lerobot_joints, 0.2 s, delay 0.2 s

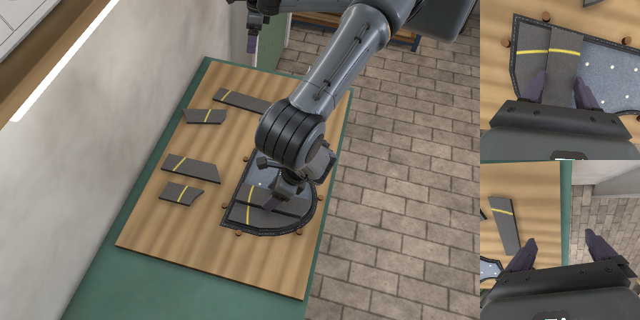R joints 21 -7 -29 74 66 -96 121, 502 -92 136, 3 3 -100, 40 -92 -2, 94. L joints 24 75 -113 116 27 -44 -88, 170 377 52, 35 9 -93, 25 -97 0, 57. Torso joints 583. Base. Camera -109 1064 1111, 31 -55 -78, -86 -51 3
{"right_j1.pos": 20.7, "right_j2.pos": -6.6, "right_j3.pos": -29.0, "right_j4.pos": 73.7, "right_j5.pos": 65.7, "right_j6.pos": -95.6, "right_j7.pos": 120.5, "right_grip.pos": 100, "left_j1.pos": 23.7, "left_j2.pos": 75.0, "left_j3.pos": -113.0, "left_j4.pos": 116.4, "left_j5.pos": 26.6, "left_j6.pos": -44.2, "left_j7.pos": -88.1, "left_grip.pos": 61, "t1.pos": 583.1, "forward.pos": 0.0, "left.pos": 0.0, "turn_left.pos": 0.0}

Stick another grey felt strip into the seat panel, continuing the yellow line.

{"right_j1.pos": 20.7, "right_j2.pos": -6.7, "right_j3.pos": -29.0, "right_j4.pos": 73.7, "right_j5.pos": 65.7, "right_j6.pos": -95.6, "right_j7.pos": 120.5, "right_grip.pos": 100, "left_j1.pos": 23.4, "left_j2.pos": 74.6, "left_j3.pos": -112.9, "left_j4.pos": 115.1, "left_j5.pos": 26.5, "left_j6.pos": -43.5, "left_j7.pos": -87.5, "left_grip.pos": 50, "t1.pos": 583.1, "forward.pos": -0.1, "left.pos": 0.1, "turn_left.pos": 0.0}
